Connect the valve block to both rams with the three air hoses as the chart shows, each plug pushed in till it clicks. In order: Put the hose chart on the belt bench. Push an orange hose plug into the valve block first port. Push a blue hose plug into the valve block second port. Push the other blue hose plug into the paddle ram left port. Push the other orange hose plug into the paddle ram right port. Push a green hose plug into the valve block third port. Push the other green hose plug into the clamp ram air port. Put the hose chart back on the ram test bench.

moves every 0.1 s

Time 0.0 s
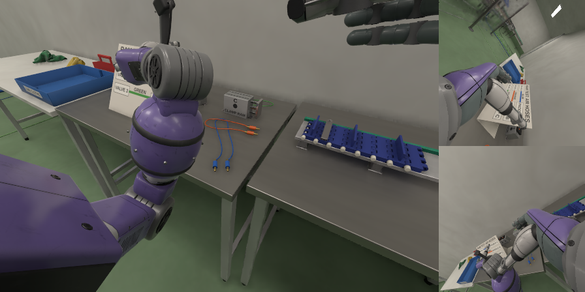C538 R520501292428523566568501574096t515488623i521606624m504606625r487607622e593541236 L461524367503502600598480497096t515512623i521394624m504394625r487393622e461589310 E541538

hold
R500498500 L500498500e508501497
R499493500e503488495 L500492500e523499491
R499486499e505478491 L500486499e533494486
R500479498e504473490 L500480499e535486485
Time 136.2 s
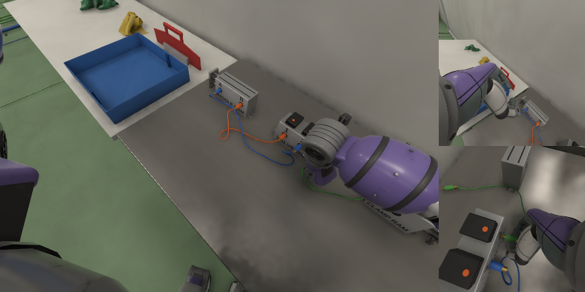C557 R568632319495581559558550436002t517534606i519557607m507545563r490543557e600570251 L454535358567570522532500405014t517473606i517432608m507456575r490460566e399563290 E516557

R506498507t503519489i504481487
R507498509t503521488i504479485
R507499509t503522487i505478484
R508497510t504522487
R509497512
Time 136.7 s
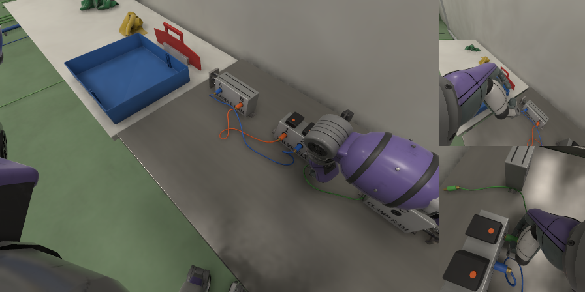C557 R570631321495581558558550436001t516535605i518558607m507545563r490543556e600570252 L454535358567570522532500405014t517473606i517432608m507456575r490460566e400563291 E516557

R510498512
R509498510
R508498508
R509498507
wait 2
R506499505
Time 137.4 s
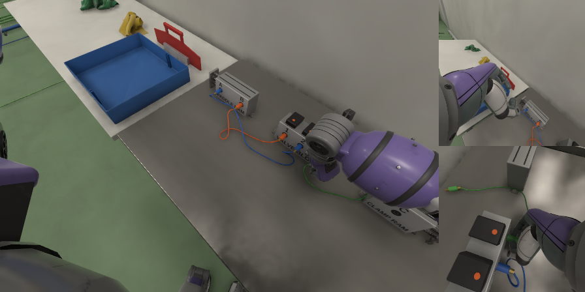C557 R571631322495581559558550436001t515535605i518558607m507545563r490543556e600569252 L454535358567570522532500405014t517473606i517432608m507456575r490460566e400563291 E516557

R503499503
R501500501
R499500499
R498500499
R498501499
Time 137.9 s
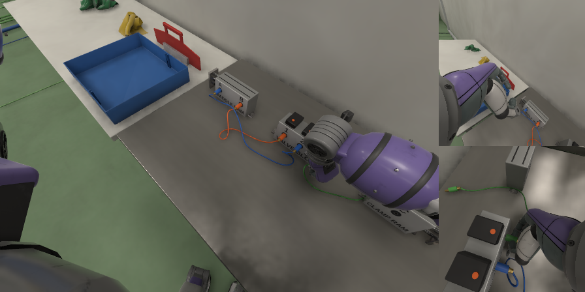C557 R570631321496581559558550436001t517535605i519558607m507545563r490543556e599570252 L454536358567571522532500405014t517473606i517432608m507456575r490460566e399563290 E516557

Rt503520487i504479486
Rt502516490i503483489m500501499r500501499
Rt502514492i503485491
Rt502517491i503482489
Rt501514493i502485492
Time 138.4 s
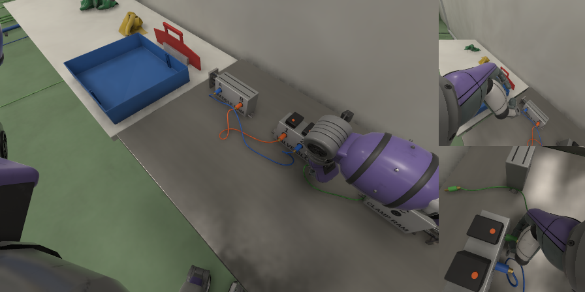C557 R570631321495581559558550436002t517535605i519558608m507546562r490544555e599570252 L454536358567571522532500405014t517473606i517432608m507456575r490460566e399563290 E516557

Rt500505498i501494498
Rt500499500i501500500
Ri500501499
Rt500498499i500501499
Rt500498499i500502499
Rt500494500i500506500m500499502r500499502
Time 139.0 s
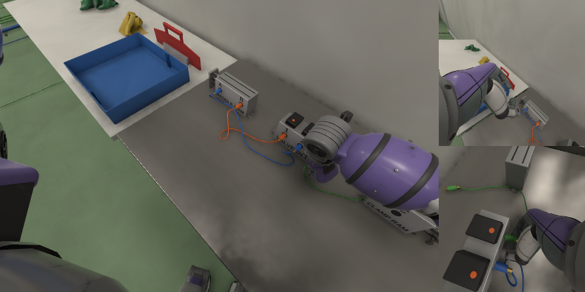C557 R569632321495581559558550436007t517531605i519561608m507546562r490544555e599570252 L454536358567571522532500405014t517473606i517432608m507456575r490460566e399563290 E516557

Rt500491502i499509500m500498507r500498505
Rt500495501i498506500m500498507
Rm500499507r500499505
Rt500501500i499500500m500500506r500499505
Rt500501500r500499505
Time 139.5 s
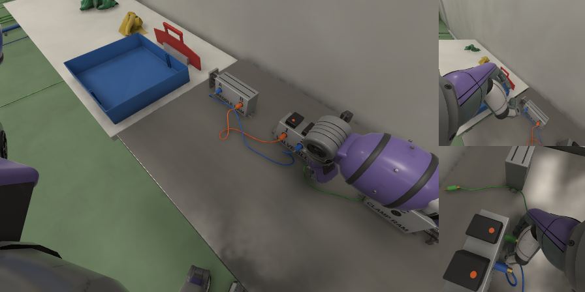C557 R569632321495581559558550436015t517525606i517568608m507543572r490541563e599570252 L454535358567571522532500405014t517473606i517432608m507456575r490460566e399563290 E516557

Rr500499504
Rm500500501
hold
Rm499500501
hold
Rm500500502
hold
R501499500
R500498499
R499495496
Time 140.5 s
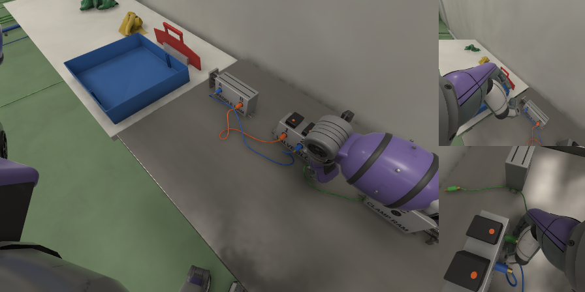C557 R569631320495581559558550436015t517526606i517568608m506543575r490540566e600570252 L454535358567571522532500405014t517473606i517432608m507456575r490460566e399563290 E516557

R499492493m500500499
R499489489
R498486486
R502482485500498499500
R508478487500496498500
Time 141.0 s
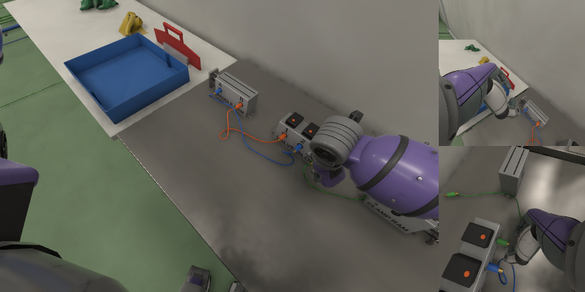C557 R569624314495581559559550437015t517526606i517568608m506543574r490540566e603567248 L454535358567570522532500405014t517473606i517432608m507456575r490460566e399563290 E516557

R519472488499493496500
R528470492499490494500
R537475501498488492500
R542484511497488491500
R544493518496489490500
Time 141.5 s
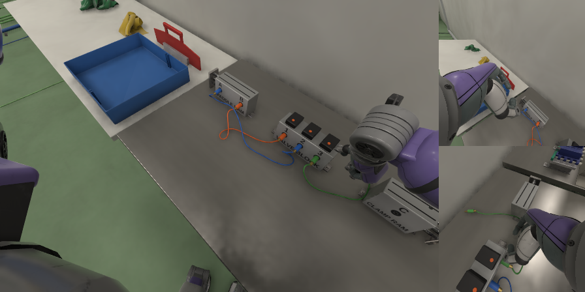C557 R585611313494583556575540448015t517526606i517568608m506543574r490540566e612557242 L454535358567570522532500405014t517473606i517432608m507456575r490460566e399563290 E516557

R544501523496489490500
R542508524495489491500
R541512525495490491500
R540516525495491490500
R539520524495491490500
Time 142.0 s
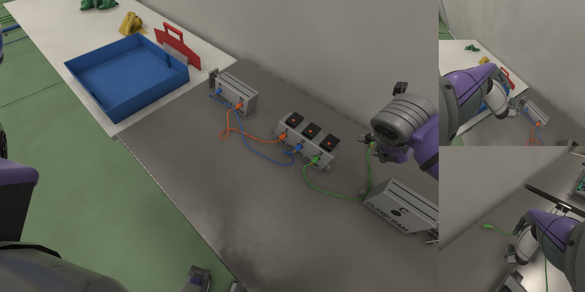C557 R608616325499589547589522461015t517526606i517568608m506543574r490540566e612554245 L454535358567571522532500405014t517473606i517432608m507456575r490460566e399563290 E516557

R537524522495491490500
R535526520494491490500
R529524515495493492500
R523521511496494493500
R515517506497496495500
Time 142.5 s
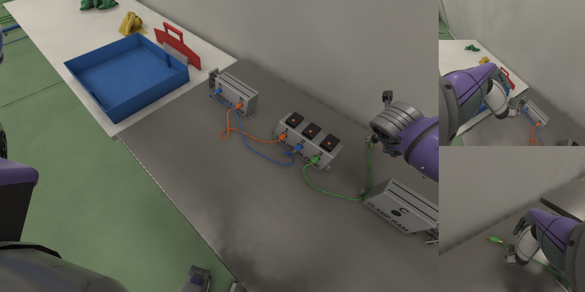C557 R625627333506592538596505472015t517526606i517568608m506543574r490540566e607557252 L454535358567571522532500405014t517473606i517432608m507456575r490460566e399563290 E516557

R509511503498497496500
R504506502
hold
hold
hold
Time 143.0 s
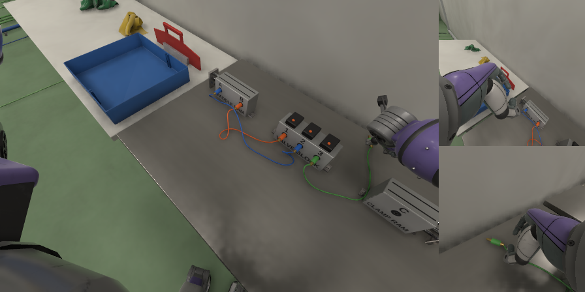C557 R628631335509593536597500476015t517526606i517568608m506543574r490540566e605559254 L454535358567571522532500405014t517473606i517432608m507456575r490460566e399563290 E516557

R501507508t500501500i500499500
R504513516t500507498i501493498m500500498r500500499
R505516520t500502500i500498500m500501500r500500501
R505515518t501505498i501495498m500500499r500500499
R503514512t501512495i502489494m500500497r500500497
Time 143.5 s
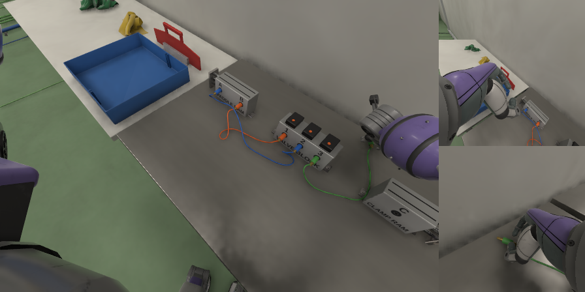C557 R631638342508593536597500476007t518532605i518563606m506544573r490540565e597562262 L454535358567571522532500405014t517473606i517432608m507456575r490460566e399563290 E516557

R501513505t500498500i500499500m500500501r500499500
R500511501t500495503i499504503r500500502
R500509500r500500502
R500506500i500503502e496498505
Ri500501500e498496505
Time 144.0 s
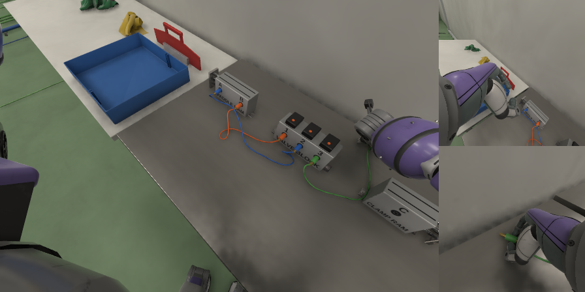C557 R631642343509593536597500476009t518530606i518564608m506544574r490540566e593564266 L454536358567571522532500405014t517473606i517432608m507456575r490460566e399563290 E516557

hold
R500502500
Rt499499500
hold
hold
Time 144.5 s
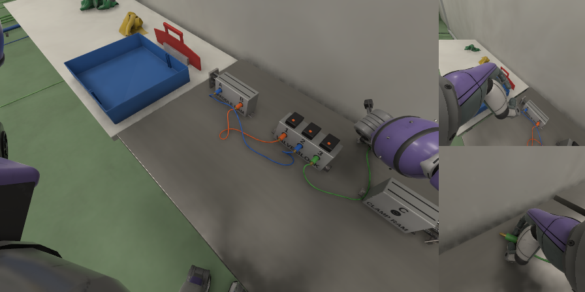C557 R631643343509593536597500476009t518530606i518564607m506544574r490540566e593563266 L454536358567571522532500405014t517473606i517432608m507456575r490460566e399563290 E516557

R500501500t499502501i500498501
Rt499504501i500496501
Ri500495500
Rt500504500i501495500
Ri500497500
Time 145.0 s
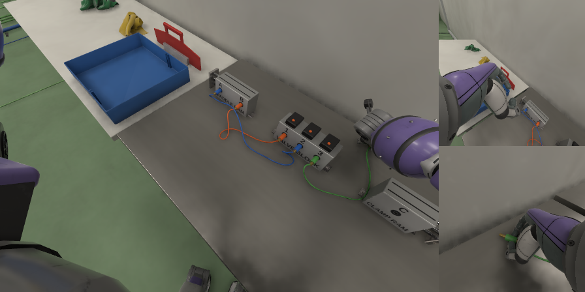C557 R631642344509593536597500476004t518533607i518560608m506544574r490540566e593563266 L454536358567570522532500405014t517473606i517432608m507456575r490460566e399563290 E516557

R501501500t501502498i501496498m500500499r500500499
Rt501507495i502491494m500500497r500500497
Rt501512493i502488492
Rt500508496i501493496m500500497r500500497
Rt500503499i501497499m500500497r500500497
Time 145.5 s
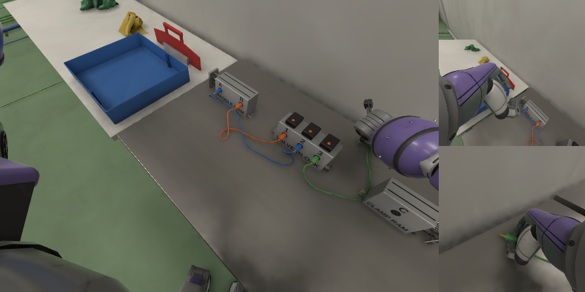C557 R631643344509593536597500476002t518534605i518558606m506544571r490540562e593564266 L454536358567571522532500405014t517473606i517432608m507456575r490460566e399563290 E516557

Rm500500497r500500497
Rm500500497r500500497
Ri500495498m500500497r500501497
R500499500
R500497500m500500497r500501498
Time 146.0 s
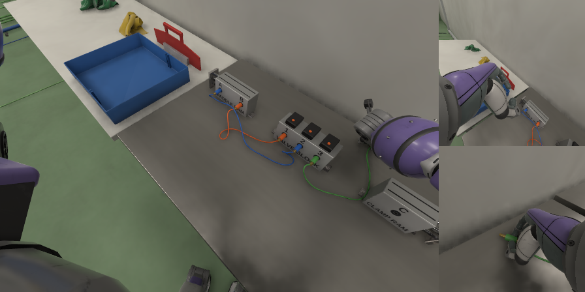C557 R631642343509593536597500476002t518534606i518559607m507544566r490541558e593563266 L454536358567571522532500405014t517473606i517432608m507456575r490460566e399563290 E516557

R500492500
R500488499
R498482495499500504500m500501498r500501499
R494477490497499508500
R488468484496499512500t500504498r500501499
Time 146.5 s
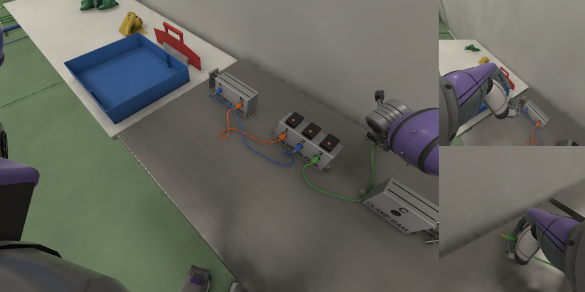C557 R629635341504594534597505476003t518534606i518559607m507545563r490542556e600558262 L454536358567570522532500405014t517473606i517432608m507456575r490460566e399563290 E516557

R481464479496500514500t500505497i501493497
R475464474495502513500t501507497i502492496
R470469471495503512500t501508496i502491495
R468475470495504510500t501509495i502490494
R466480467495506508500t501511494i502489494
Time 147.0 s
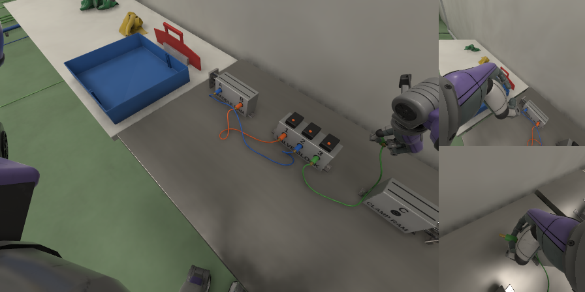C557 R613617326484595527592524470002t518534605i519558607m507545563r490543556e612549249 L454536358567570522532500405014t517473606i517432608m507456575r490460566e399563290 E516557

R465485465496508506500
R465489462496509504500t502512495i502487494
R467494459496510502500
R469499456497512500500
R474506454498513497500
